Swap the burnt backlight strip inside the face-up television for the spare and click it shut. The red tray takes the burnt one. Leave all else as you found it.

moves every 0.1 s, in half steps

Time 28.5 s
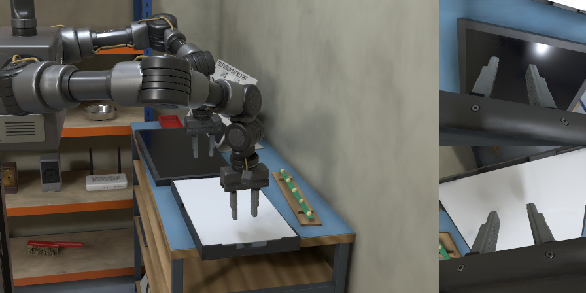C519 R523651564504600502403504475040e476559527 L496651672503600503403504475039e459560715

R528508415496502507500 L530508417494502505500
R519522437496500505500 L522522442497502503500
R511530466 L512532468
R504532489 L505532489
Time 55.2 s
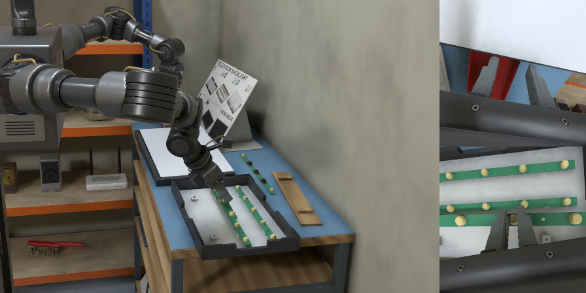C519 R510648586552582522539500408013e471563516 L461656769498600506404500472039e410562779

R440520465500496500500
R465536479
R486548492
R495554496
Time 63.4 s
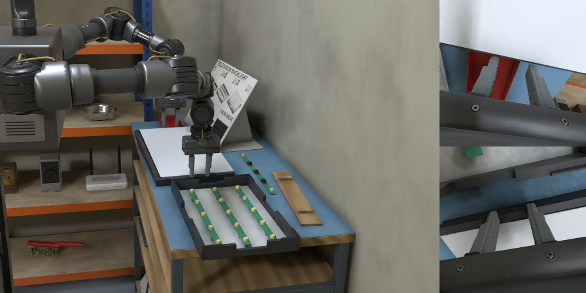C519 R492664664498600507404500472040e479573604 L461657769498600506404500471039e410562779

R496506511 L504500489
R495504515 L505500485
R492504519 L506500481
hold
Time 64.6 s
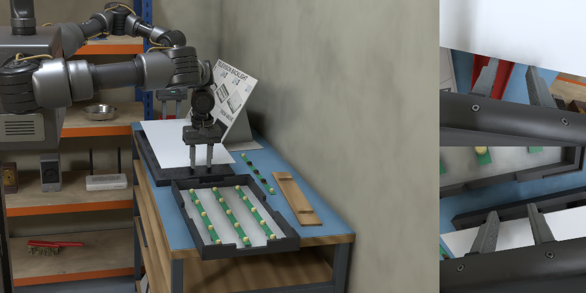C519 R494655659499600504404500472040e480566602 L463647762497600508404500471039e412557777

R518492441e520486433 L535498412494502498500
R522496427 L537504398
R524494422 L539502393492500498500e558494459
R523494419504502501500 L540502391
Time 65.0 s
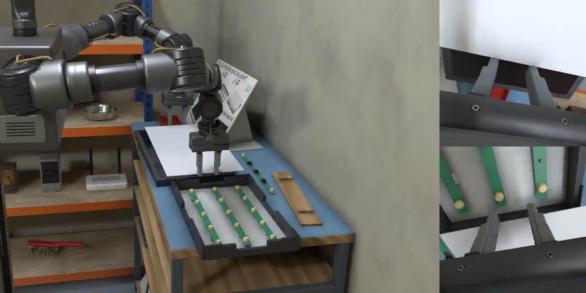C519 R500655641499600503404500473040e484564586 L470648745497600507404499472039e423557770

R523496417 L540504391493502496500
R523498419 L538506390
R525496420504500501500 L540504391492500498500
R525496420502502501500 L540504391
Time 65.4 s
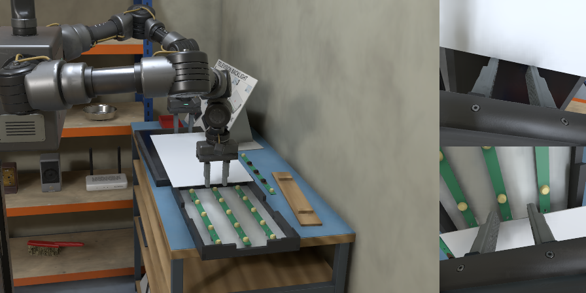C519 R506655622500600502404500473040e486563569 L477650725497600506404499473039e435557759

R525496418 L538504390493500496500e557494430
R525496418 L538504388493500496500e555486423
R525496418504500501500 L538502390492500498500e551492422
R525496418 L540504389492500498500
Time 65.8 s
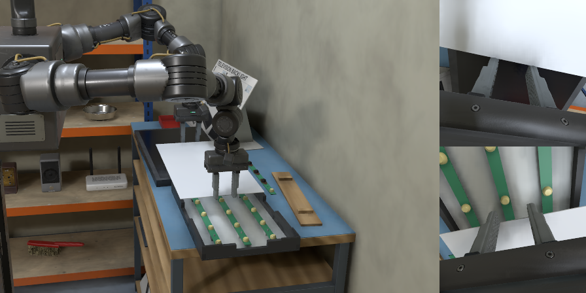C519 R512655602500600501403500474040e485562554 L484651705498600505403499474039e447556744

R525498418502502501500 L540504391
R525496420e486492443 L538504390493500496500
R525496420 L538504390493500496500
R527496418504500501500 L538502388
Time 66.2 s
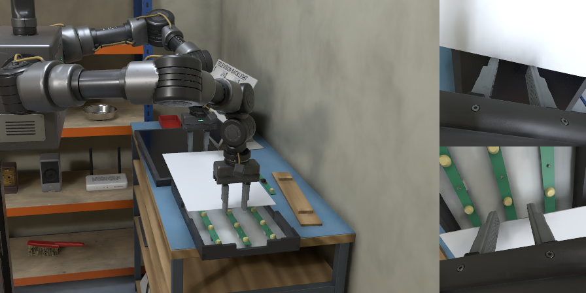C519 R518655582500600500403500475040e482561541 L491653686499600504403500475039e455558728

R527498418 L538502388492500498500
R527498418502500501500 L538504388492500498500
R526498420 L536504390492500498500
R524496430 L533502399
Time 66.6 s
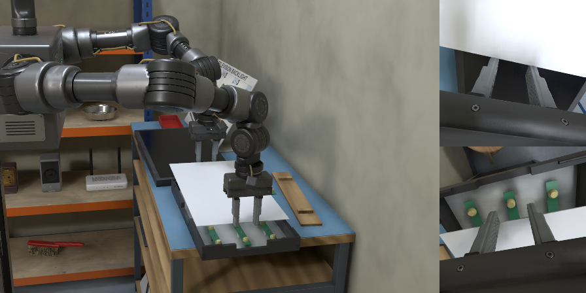C519 R524655562500600498403499476040e479561532 L498654667498600503403499476040e461561709

R519496443504500499500e489496476 L527502412493500496500
R513504464 L520510433
R507512483 L515516452492498498500
R502518501 L509518469
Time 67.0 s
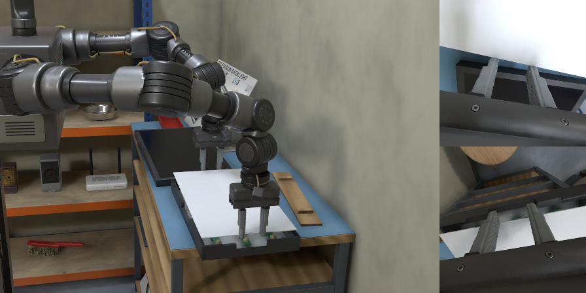C519 R527657552500600498403500477040e477562528 L501657657499600502403500476039e462564697

R499516510 L506516479
R498508514 L503510484
hold
hold
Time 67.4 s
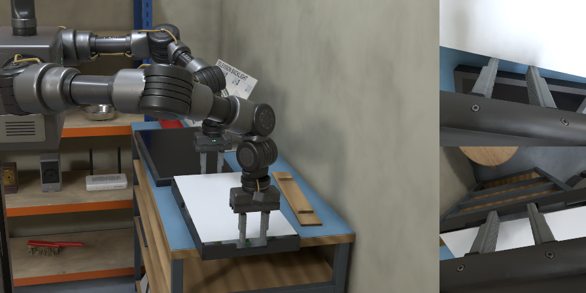C519 R527659552500600498403500477040e477564528 L502659657499600502403500476039e462566696

hold
R497498516
R499500516 L503500484
R504504516504496501500 L501504484494496498500
R504508516 L499508483
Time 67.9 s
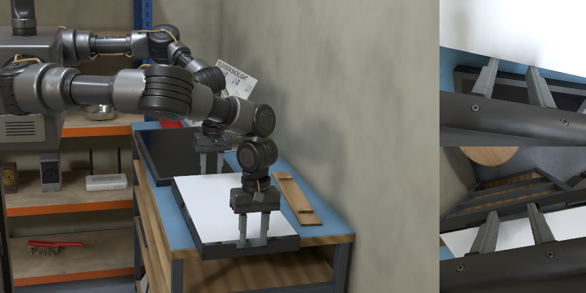C519 R528660552500600498403500476040e478564528 L501660656499600502403500475039e462567696

R501510517 L501510484
R499510516 L503510484
R497508516 L503506484
R498504514 L502504488
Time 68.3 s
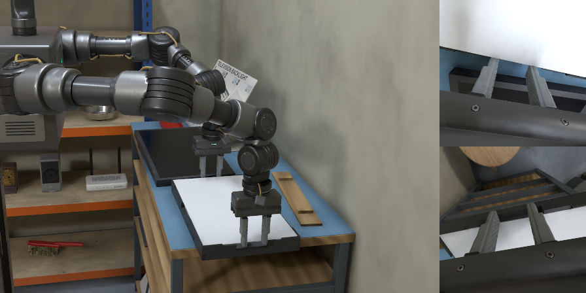C519 R528662552501600497403500476040e478565529 L501662656499600502403500475039e462568695

R500504506506498502500 L500502494
R502504501 L499500502
R502504494 L498498508
R500502492 L497498510
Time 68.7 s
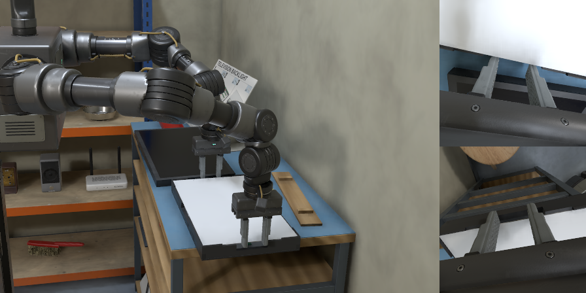C519 R528662552500600499403500475040e478566529 L501662657500600500403500475039e462568698

R500500494 L498498506
hold
hold
hold
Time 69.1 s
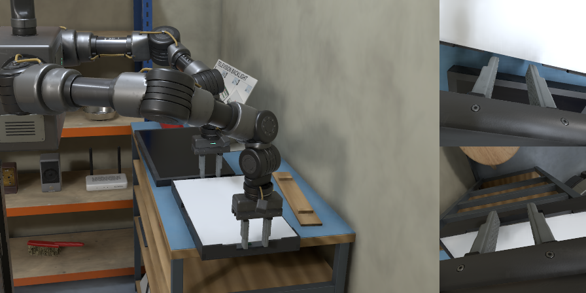C519 R528663551500600500403500475040e478566528 L501662658500600500403500474039e462568699

R500484500 L499488502
R499468502500500500489 L499472504500500500490
R496452511501500498500 L495454509
R490444526 L491444522501500498500
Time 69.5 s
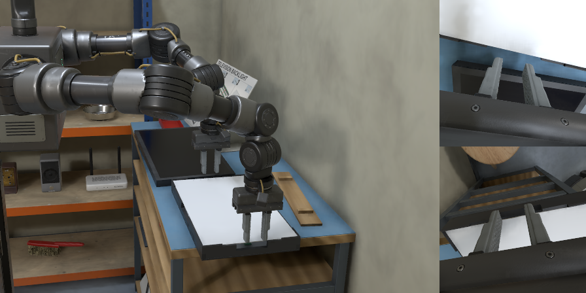C519 R528657552500600500403500475029e477563527 L500657658500600500403500474029e462564701

R481460555501500496500 L480460550502500494500
R474480586502498492500e501482509 L471482581504500493500
R466496605505498491500e505488516 L465496600504498493500
R466498611505500491500e511494526 L463498606504498493500
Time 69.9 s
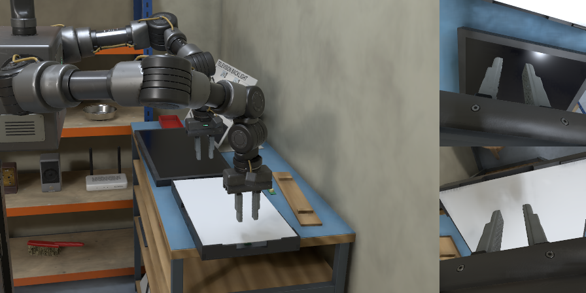C519 R523651567505600502404505474029e477558529 L495651673505600502404505474029e459559717

R465500608505500491500 L460500605504500493500
R463500608505498491500 L460500605506500494500e461482595
R463500608505498491500 L462500605506500494500
R464500610505500491500 L462500605505500491500
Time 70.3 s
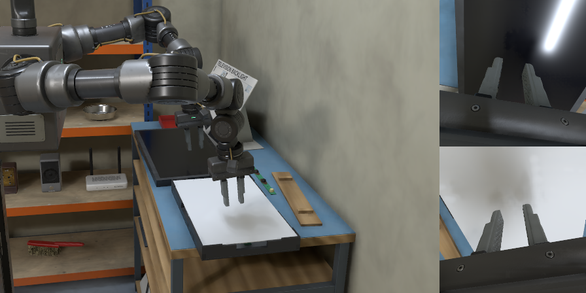C519 R516651590512599505404513474029e480559537 L487651695511599506404512474029e451556737

R464500610505500491500 L462502605505500491500
R465498608505498491500e518498572 L462500605504500493500
R465498607505498491500 L462500605504500493500
R465500607505498491500 L462498603505500491500
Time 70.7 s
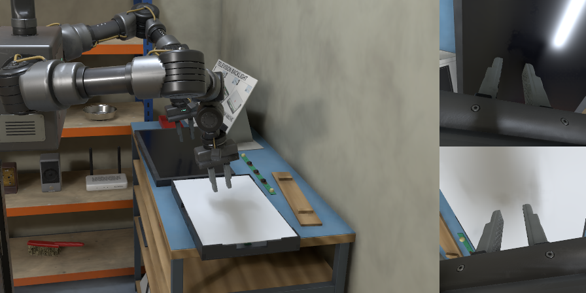C519 R508651613519598508406520474029e484559553 L479651717517598508405518475029e438556757

R463500608505500491500 L462500603507498492500
R463500608505500491500 L462500603506498494500e420500572
R465498608505498491500 L462500605504500493500e413504567
R465498607505498491500 L462498605505500491500
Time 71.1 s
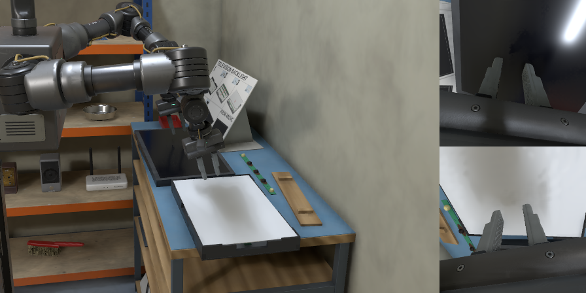C519 R501651636525596511407527474029e486561572 L471651739523597512406525475029e420557772

R466498605505500491500e488498601 L460498603505500491500
R467502601505500491500 L461500601505500491500
R474514578502500492500 L464500596504498493500e400534547
R482530551502498494500 L470500583506498494500e412534536
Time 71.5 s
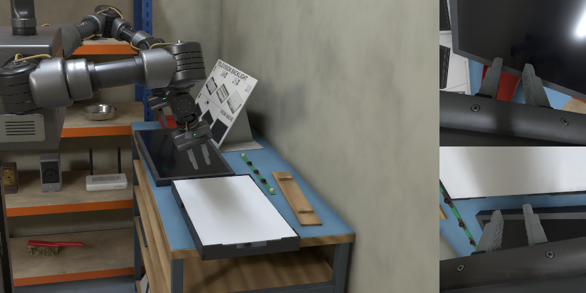C519 R494652656531594514409533475029e482562592 L462651761529595515408531475029e398562784

R493536523 L481498557
R501532504 L489496530502500499500
R501520496 L496496511
hold
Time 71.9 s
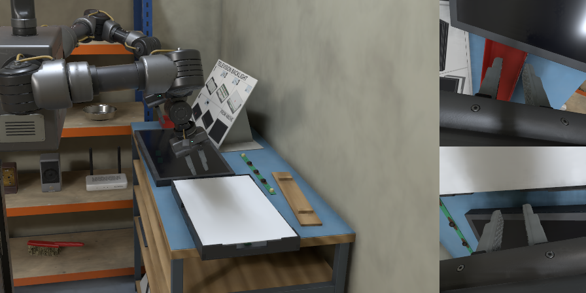C519 R493659659532594515410534474029e482567596 L460651769530594517409534476029e390565787

hold
hold
R500508500 L500508500
R499516502 L501516498
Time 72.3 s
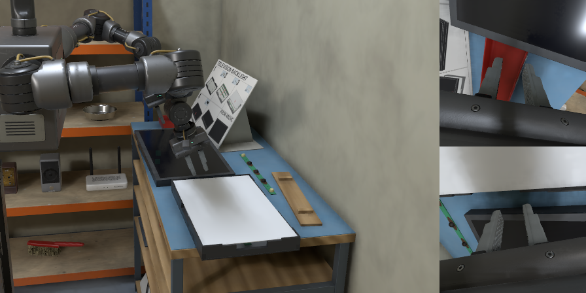C519 R493659659532594515410535474029e482567596 L459651769530594517409534476029e390565787

R499528502 L501526498
R499534504 L500532500
R497536503 L500534500
R497530503 L501530498
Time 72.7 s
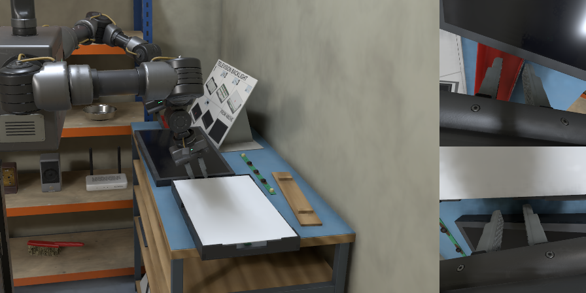C519 R493666660532594515410534474029e482573597 L460658769530594517409534476029e391568787

R498516508 L500518492
R496506511 L502506488
R495500517502500501500 L503502484
R495500517 L504502487
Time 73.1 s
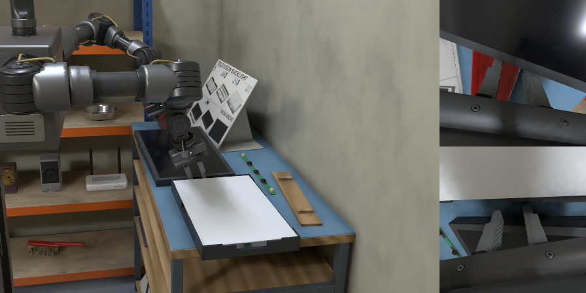C519 R492668661532594514410534474029e481575599 L460660768530594518409534476029e393568786

L505502485
R494500519
hold
hold
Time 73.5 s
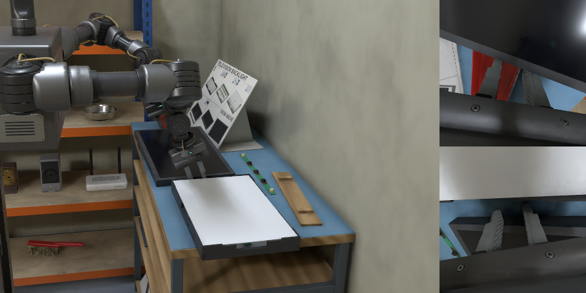C519 R492668661532594513410534474029e481575599 L460660768530594519409534476029e394568786

R494492519 L505494485
R494480519 L505482485
R494458519 L507460485
R491438516e498450499 L505440483
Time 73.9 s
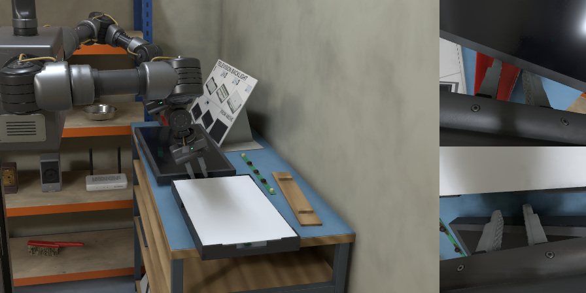C519 R493664661532594513410534474029e481572599 L460656768529594519409533476029e393567786

R493430508e499448496 L507432477497502497500
R496432501e501450484 L512436468
R505454478e509468465 L520458448e531468487
R513472456503500503500 L531478426
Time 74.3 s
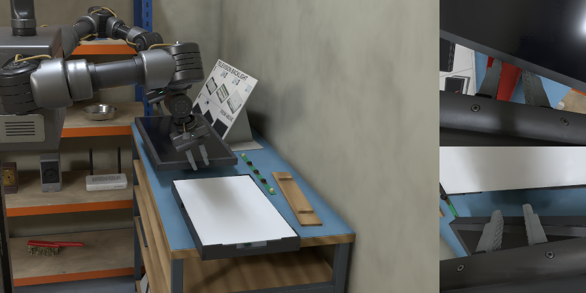C519 R494653656532594512410534474029e482563595 L461646763529594519409533475029e395562785

R522486436 L539490405495504496500
R523490423504502501500 L542496391
R523490417 L541498387
R524490415 L541498385494504498500e597480442
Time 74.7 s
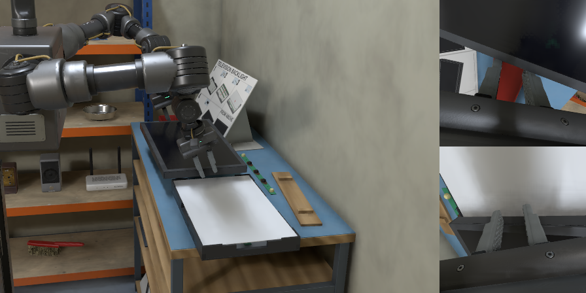C519 R501652637532594511410534474029e485561577 L469646744530594518409534476030e412558777

R525492418502500501500 L543498386492504498500e593482434
R528492416 L543500386e591486429
R525490418502500501500 L541500385
R525490418e488490410 L541498385
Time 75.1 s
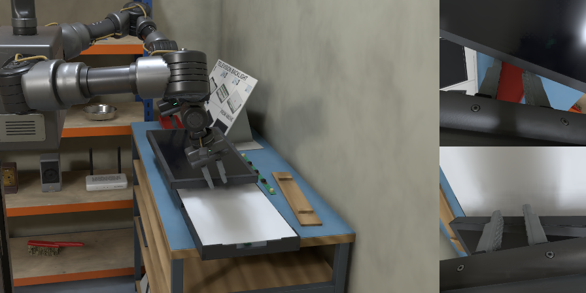C519 R507652616533594510409534474029e485561557 L477647724530594517409533477030e431555763

R526492416504502501500e483492411 L541498385493504496500
R527490418 L541498385
R528490416502500501500 L541498385
R528490416 L542498383493502496500
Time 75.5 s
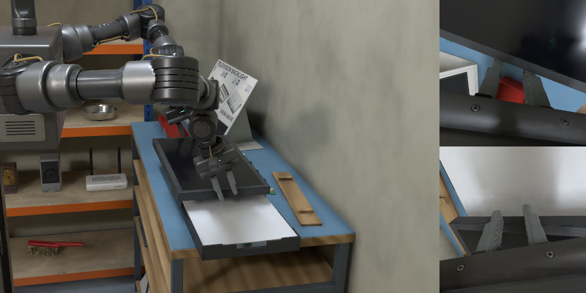C519 R514651596533594508409534475029e481560538 L485648704531594515409534477030e445555746

R528490416502500499500 L542498383
R527490418502502499500e467496429 L541498385492502498500e545498407
R527490418e465496435 L539498386492502498500e538480397
R527490418502500501500e465500437 L539498384e533482393
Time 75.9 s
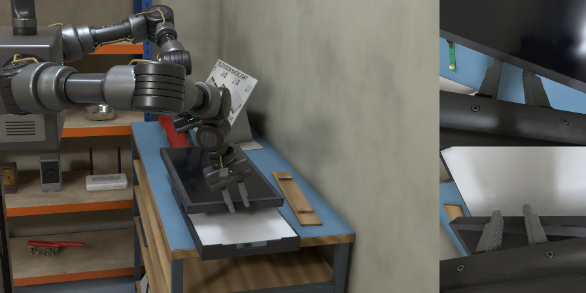C519 R521651575533594507409534476029e474560522 L493649684531594513408533478030e455554727

R528492416502500501500e465504443 L539496384495502496500e528498400
R529492419502500499500e466502448 L541496387493502496500e524510409
R525490430502500499500 L535498398e517510417
R519492445 L529500411
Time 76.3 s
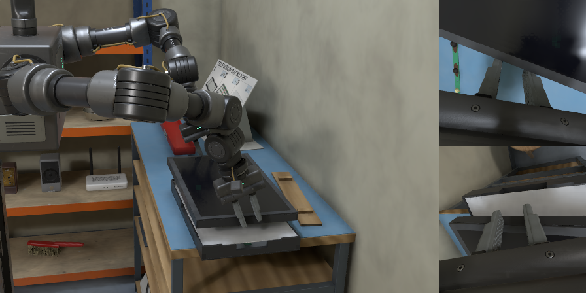C519 R527650556533594506409533476029e467561511 L500650665532594512408534479030e460555709

R512504466 L520510433
R507518485 L515520452
R501522502 L507522469494500498500
R500516515 L505518478
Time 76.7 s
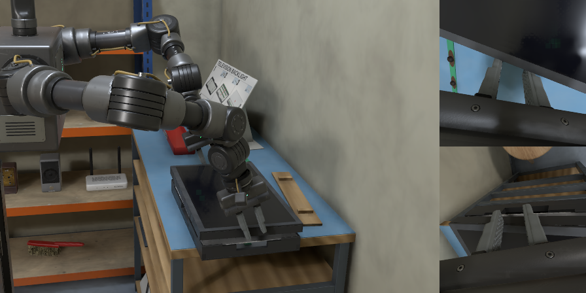C519 R529655550533594505409533477029e465564508 L502654659532594512408534479030e461560700

R497506518
L501498484
L501494484494500498500
R497494518 L501494484
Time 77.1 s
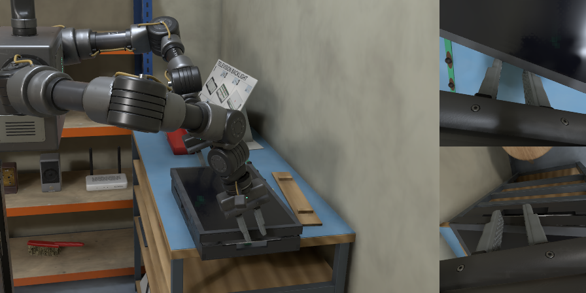C519 R529656550533594505409534477029e465565508 L502656659532594511408534479030e461561701

hold
R498498520 L501498484
R499504523505496497500 L500504481495498496500
R499512523 L499512477
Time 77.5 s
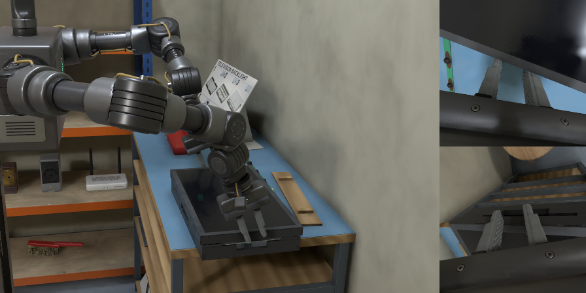C519 R529657550534594505409534476029e465566508 L502657659533594512409535478030e462561701

R497518524 L501518475
R496520526504496499500 L502520473
R495518530 L504518474
R494516532 L504516472
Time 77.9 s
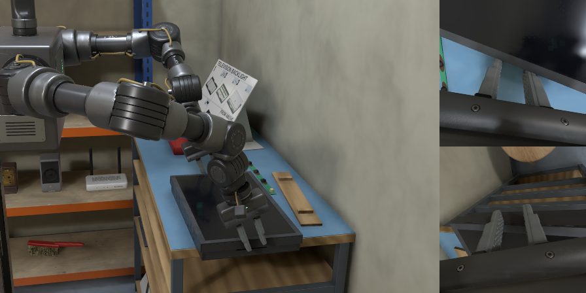C519 R529662550535594504409535476029e466569509 L502662659533594513409535478030e462565699

R494510532 L502512471
R494512532 L502510471
R494516532 L504514472494500498500
R494516532 L504514472
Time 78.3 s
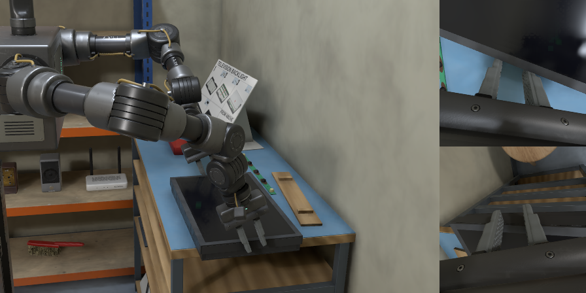C519 R529663550535593504410535476029e466570509 L502663659534593513409536478029e462566699

L504514472
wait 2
R495512530 L504510474
R496508528 L503508476
R496502526e505496506 L503502478
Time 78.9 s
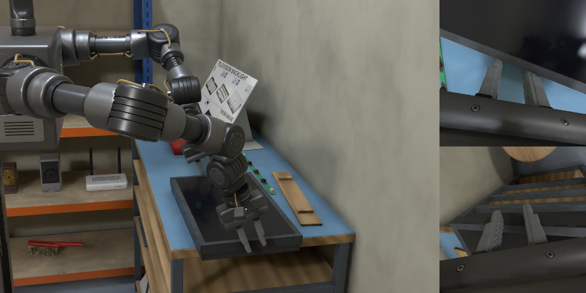C519 R529663550535593505410536476029e466570509 L502663659534593513409536478029e462566699

R497498524e505494506 L501496482
R497494522e501492502 L501492484
R498490520 L501490484
hold
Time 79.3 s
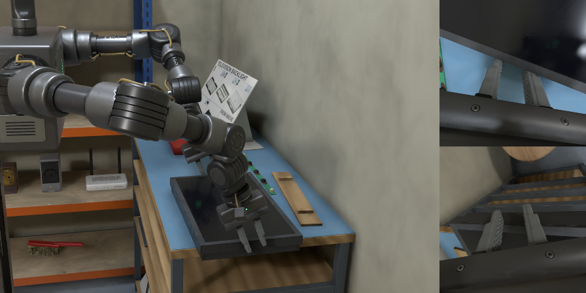C519 R529663550535594505409535476029e466569508 L502663659533593512409535478029e462566699

L500488485
hold
hold
R496490526 L500490492
R493492536 L498492499
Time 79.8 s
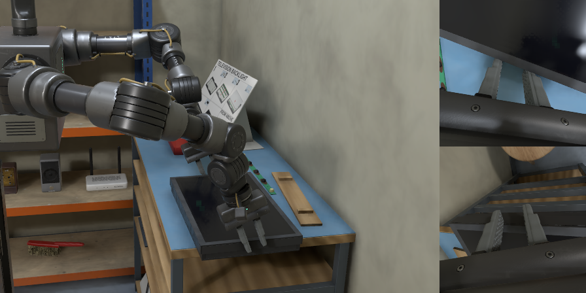C519 R529663550534594505409535476029e466568509 L502663659533594512409535478030e462566700

R489494549 L493492515
R485496564 L489494528
R482496580 L488496545
R478496592 L485496556
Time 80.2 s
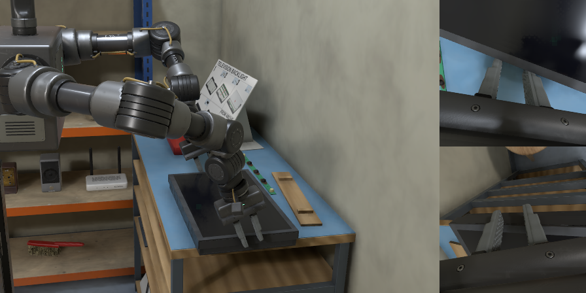C519 R527663558534594505409535476029e469569512 L500663666534593512409536478030e461565707

R478496600 L484496566
R474498605e535496557 L483496570
R473498609 L482496574
R473498609506498500500 L482498574
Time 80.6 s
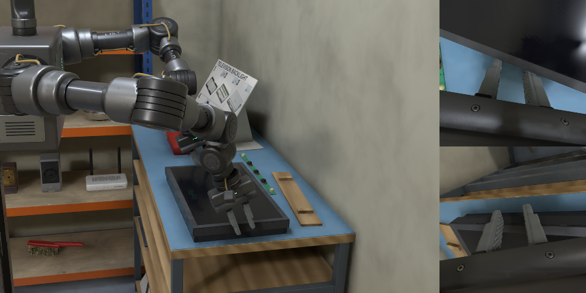C519 R523663574535594505409535476029e475568523 L496663683534593512409536478030e458564723

R473498609 L484498574e470490579
R474498607 L484498574e466488576
R473498609504498501500 L483498576496502499500e462490576
R473498609 L483498576
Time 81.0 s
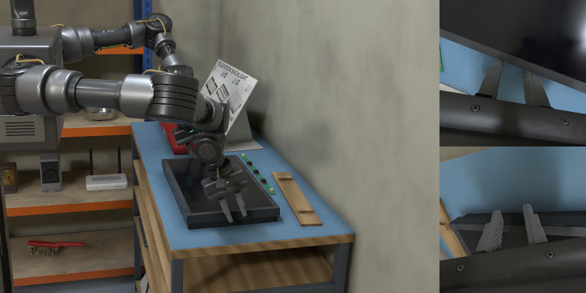C519 R519663591535594505409535476029e481568536 L492663700534593511409536478029e451562739

R471498608 L482498574
R472500604 L483498570
R476500591e514500569 L486498559
R480500580 L490498545
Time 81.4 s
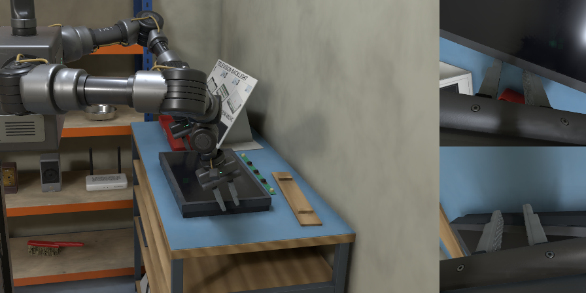C519 R515663607535594504409535476029e485569551 L488663716534593511409536479029e442562753

R483500562506500500500 L494498527
R488500546 L498498514
R491500535
R492500527506498502500 L502498494
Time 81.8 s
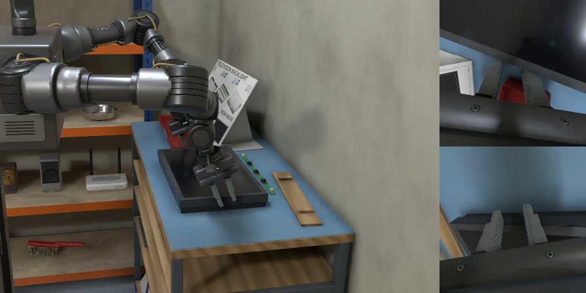C519 R513663612535594504409535477029e486569556 L487663721534593511409536479029e438562758

hold
hold
R495500515 L499500502
R498498506 L498496514e484506518
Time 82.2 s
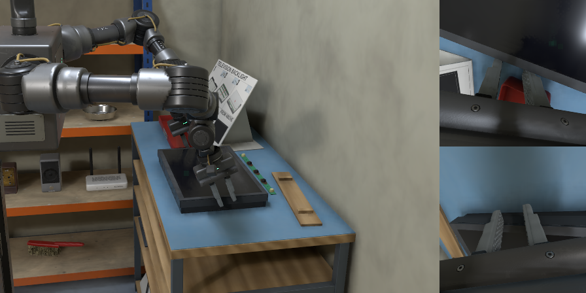C519 R513663612535594505409535476029e486569556 L487663721534593510409536478029e438562758

R499486496 L495482522e475506528
R502470488502500501540 L495464524498500501503e473490525
R501444484504500499540 L500446515498496499500e481472513
R496430484507498498540 L511438499496490499500
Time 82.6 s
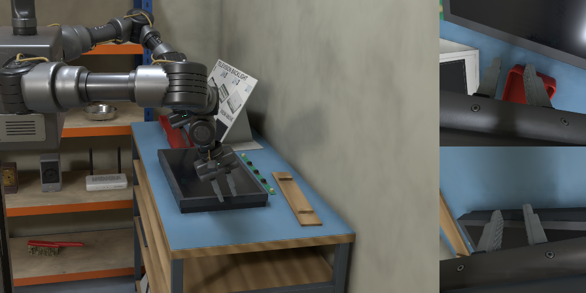C519 R514657611535593508409536477029e485565551 L486656726534594509409535477032e433560763

R490428484514494494540 L529456482490482497500
R485436489522490490540 L544482472487474496500
R481444494529488488540e469486409 L549500469485468495500
R480448498531488488540 L552500468483468493500
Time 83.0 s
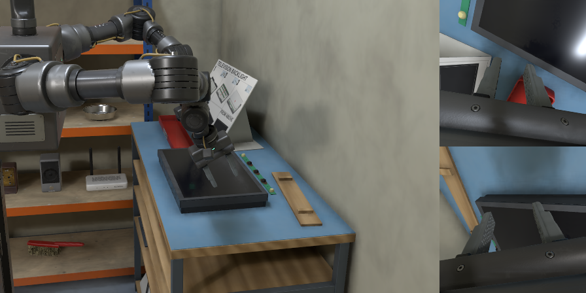C519 R511643609540589523413545477062e480559536 L494651721535593507416535459032e436558759

R476448495529488488540 L550500467483468493500
R476450495527488487540 L550502467483468493500
R482462497522492490500 L550502465483466493500
R489476496514494494500 L550502465483466493500
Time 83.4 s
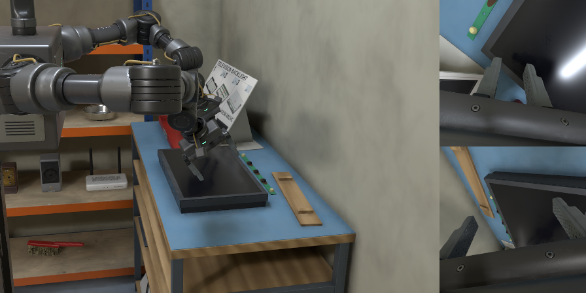C519 R506633608544579542419556481110e472561519 L505651714538592505430532436032e442562753

R496488501 L552502468483468493500
R499496502502498499500 L552502468483468493500
R499500502502500501500 L552502468483468493500
L552502468483468493500
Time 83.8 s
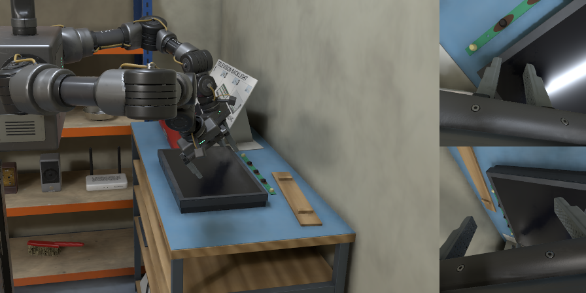C519 R506631608545577545420557481110e471562516 L516651707542591503449526418032e447565746

L550502467483468495500
L550500465483468493500
L550502467483468493500
L552500468483468493500
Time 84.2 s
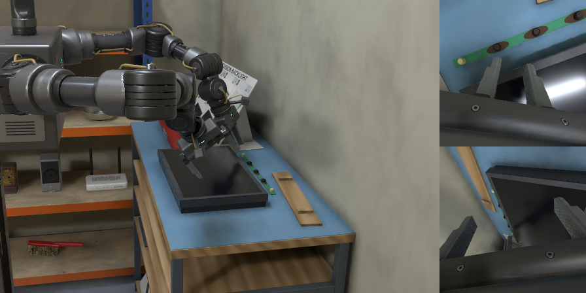C519 R506631608545577546420557481110e471562516 L526652700545589502471517406032e452570738

L552500468483468493500
L550500465483468493500
L547504468483468493500
L545510470485470493500
